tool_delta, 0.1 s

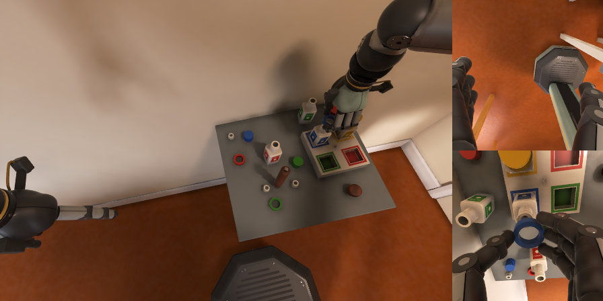R 268 538 335, -1 100 -1, 20 0 -98, 34, tips 0 -25 145, 23 19 145, 0 27 147, -23 20 145. L -333 430 45, 0 100 0, 98 0 22, 126, tips 0 76 145, 23 -74 147, 0 -74 147, -23 -74 147. Base. Camera 707, -5 91 41, 100 6 0

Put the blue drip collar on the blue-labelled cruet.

R505496512501500501485t500506499i500500500m500490498r500501500 L500500500 B500500500
